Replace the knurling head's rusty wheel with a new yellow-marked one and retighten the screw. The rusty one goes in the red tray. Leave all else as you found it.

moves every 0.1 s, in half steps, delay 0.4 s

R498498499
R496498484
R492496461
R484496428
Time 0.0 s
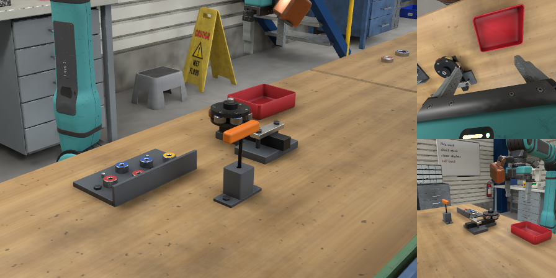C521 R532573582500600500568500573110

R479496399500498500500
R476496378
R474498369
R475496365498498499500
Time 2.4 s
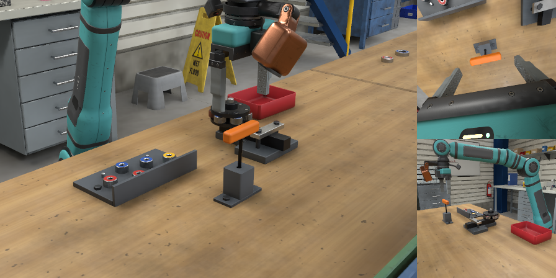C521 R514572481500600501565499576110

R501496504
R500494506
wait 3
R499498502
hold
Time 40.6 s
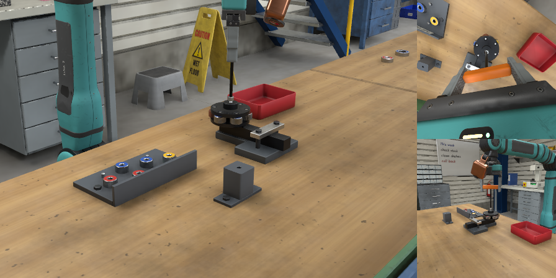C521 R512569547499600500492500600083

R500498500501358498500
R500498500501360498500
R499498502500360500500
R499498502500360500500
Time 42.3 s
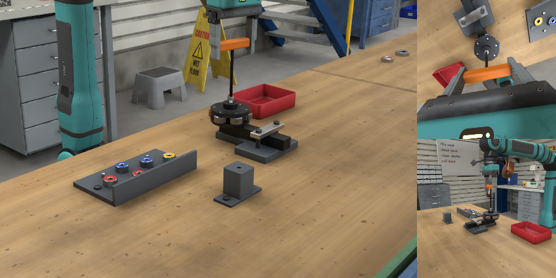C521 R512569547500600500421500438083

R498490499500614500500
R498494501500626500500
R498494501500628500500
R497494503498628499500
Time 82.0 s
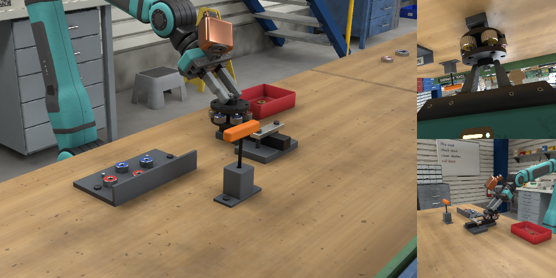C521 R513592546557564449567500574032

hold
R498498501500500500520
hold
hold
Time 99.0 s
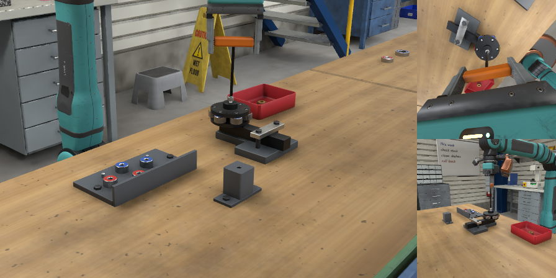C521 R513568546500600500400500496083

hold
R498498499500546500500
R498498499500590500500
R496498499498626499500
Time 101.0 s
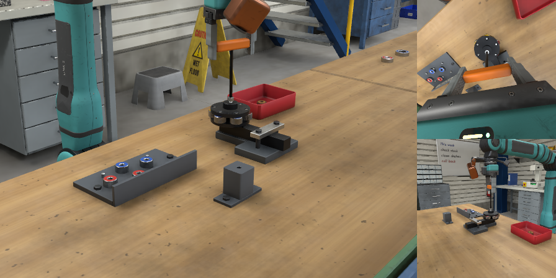C521 R512569547500600501590500544083

R502498501498642499500
R502498501498640499500
R502498501498640499500
R502498501498640499500
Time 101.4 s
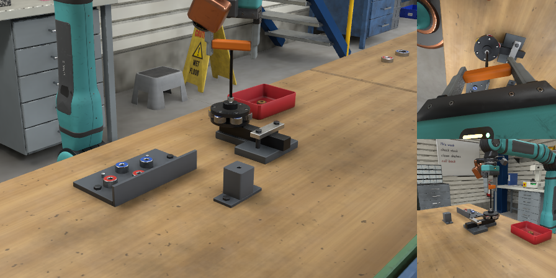C521 R512569547500600500593500464083

R501498498498640499500
R501498498498640499500
R501498498499634498500
R501498498498596499500
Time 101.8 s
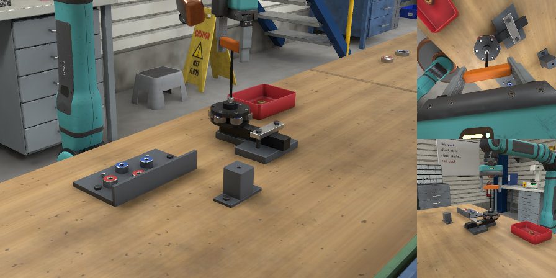C521 R512569547500600500538500407083

R498498499499552498500
hold
hold
hold
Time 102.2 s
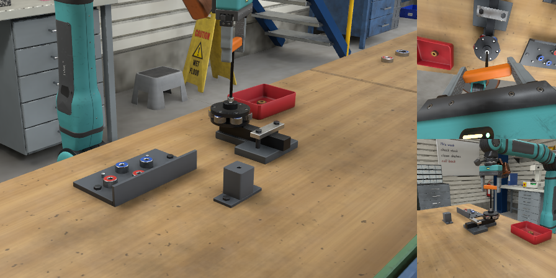C521 R513569547500600500460500408083

R500498500
R500494500500494500500
R500484500498486499500
R499480502498458499500
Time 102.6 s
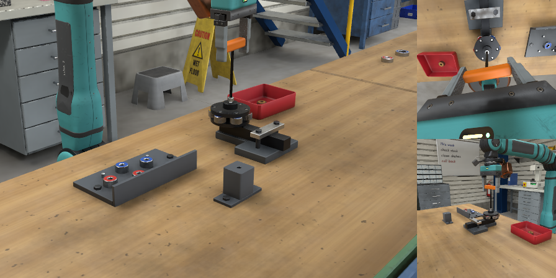C521 R512569547500600500448500415083

R498484501498420499500
R497490503500388500500
R495496503500370500500
R497496503500366500500
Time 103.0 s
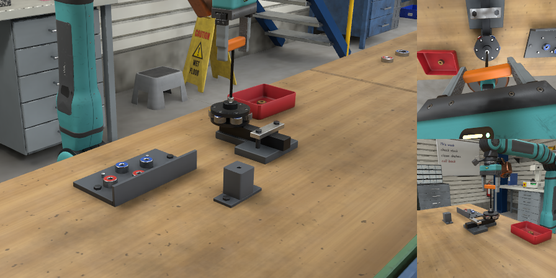C521 R513568547500600500452500412083

R495498503500364500500
R496498501500362500500
R496498501500362500500
R496496501500362500500
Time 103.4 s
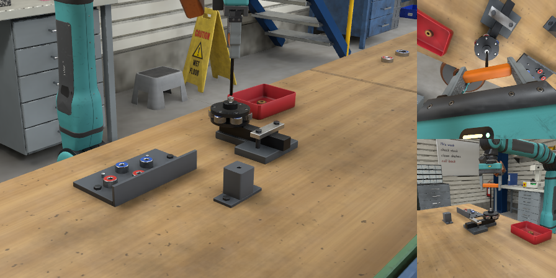C521 R512567547500600500513500401083

R498496501498362499500
R498498499498362499500
R498498499500362500500
R496498499500362500500
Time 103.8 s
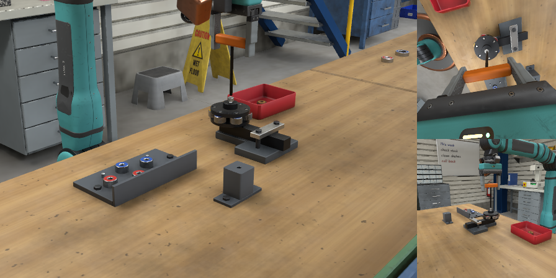C521 R512567547500600500580500440083

R496498499500362500500
R498498499501362498500
R498496499501362498500
R500496500501362498500
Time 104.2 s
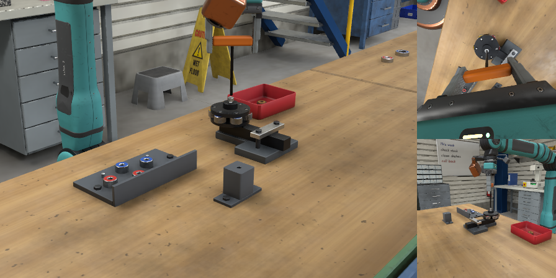C521 R512567547500600500599500516083

R500496500500362500500
R500498500500362500500
R500498500500362500500
R500498500500362500500
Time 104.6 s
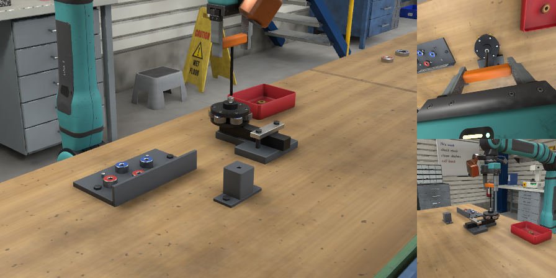C521 R512567547500600500557500582083

R500498500500362500500
R500498500502362501500
R499498502502362501500
R499498502502362501500
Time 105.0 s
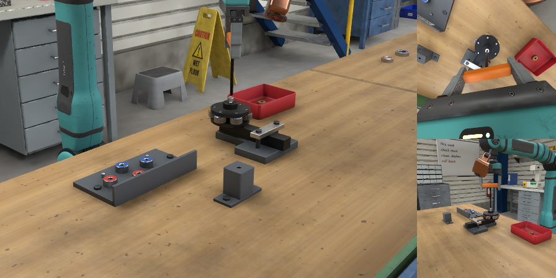C521 R512567546500600500480500598083

R501496502500362500500
R501500502500386500500
R499504502500428500500
R498510501
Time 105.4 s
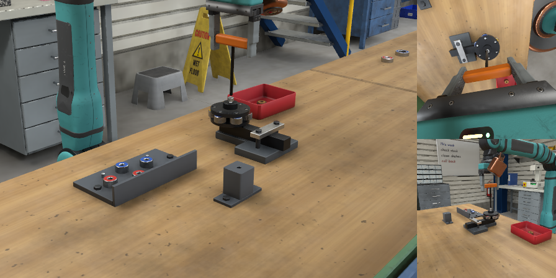C521 R512567546500600500416500554083

R498510501500490500500
R498508501
R499504502
hold
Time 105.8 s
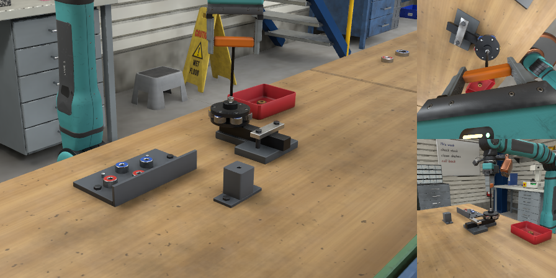C521 R513568546500600500400500497083

hold
hold
R498498501498544499500
R498498499498590499500
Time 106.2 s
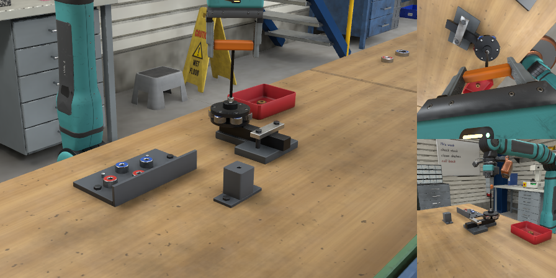C521 R512569546500600500400500495083

R496498499499626498500
R496498499499636498500
R496498501499638498500
R498498501498640499500
R498498501498640499500
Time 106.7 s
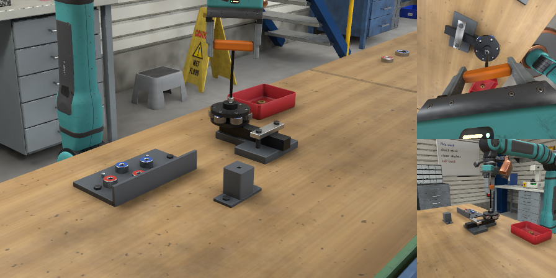C521 R512569547499600500401499515083

R498498501498640499500
R498498501499640498500
R498498501499640498500
R497498503499640498500
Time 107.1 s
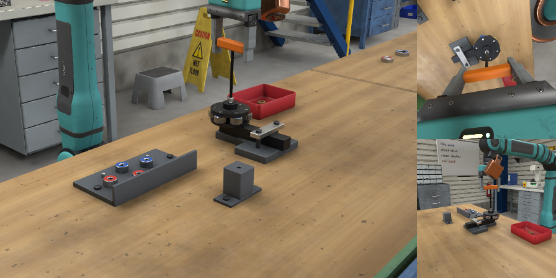C521 R512569546500600500434500575083

R499498504498640499500
R499498504498640499500
R499498502498640499500
R499498502498642499500
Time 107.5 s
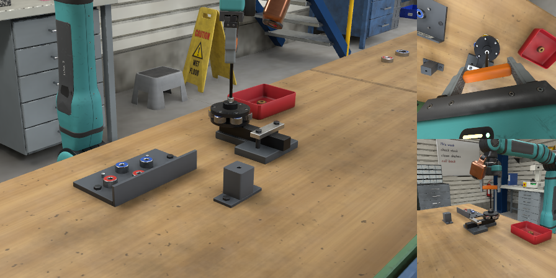C521 R512569546500600501520499598083

R499498502498642499500
R501498502498642499500
R501498502498640499500
R501498502498640499500
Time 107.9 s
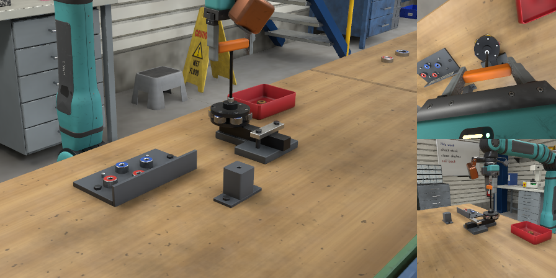C521 R512569547500600500585500553083

R502498501498640499500
R502498501498640499500
R502498501498640499500
R502498501498640499500
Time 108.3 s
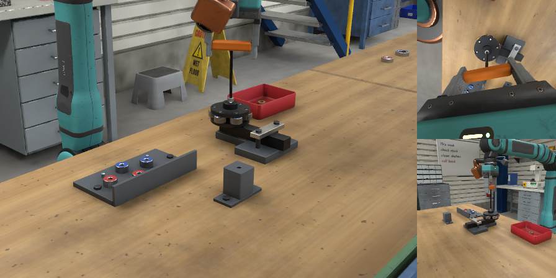C521 R512569547500600500596500474083

R501498498499640498500
R501498498499640498500
R501498498499634498500
R501498498498596499500
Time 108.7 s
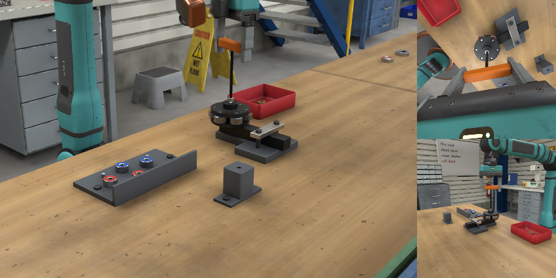C521 R512569547500600500556500417083

R500498500498552499500
hold
hold
hold
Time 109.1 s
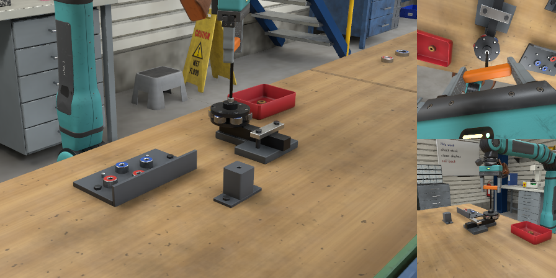C521 R512569547500600500478500402083

hold
R498488499501490498500
R498480499501474498500
R498480501499438498500
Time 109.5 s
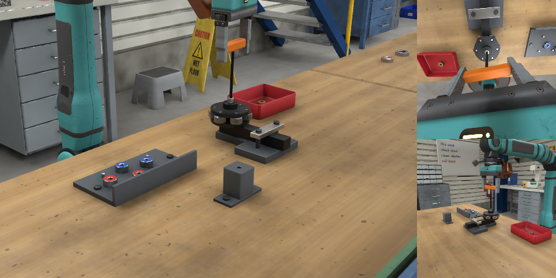C521 R513569547500600500448500415083

R497488503498402499500
R497494503498378499500
R497498503499368502500
R498498501499364502500
R495498503499362502500
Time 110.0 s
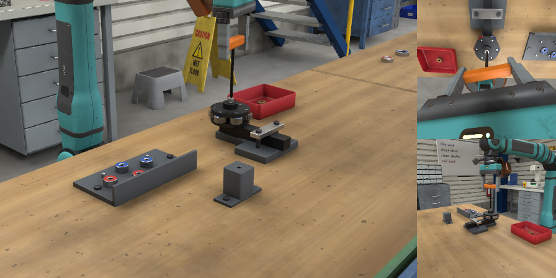C521 R513568547500600500460500408083

R496496501500362500500
R496496501500362500500
R496496501500364500500
R498498501500362500500
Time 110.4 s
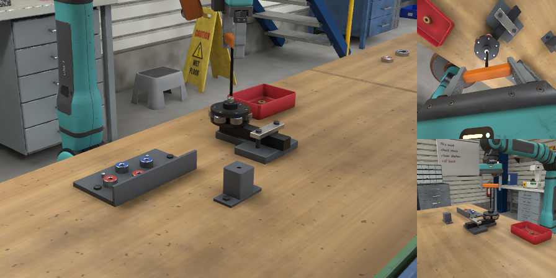C521 R512567547500600500522500403083

R498498499500362500500
R498498499500362500500
R496498499501362498500
R496498499501362498500
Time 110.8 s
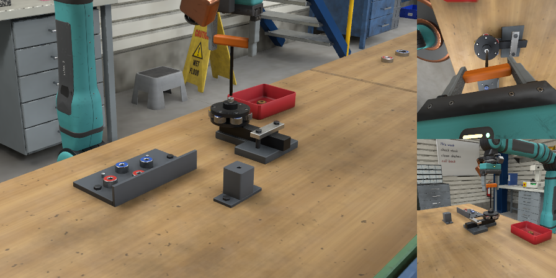C521 R512567547500600500590500457083

R498498499501362498500
R498498499500362500500
R500498500500362500500
R500496500500362500500
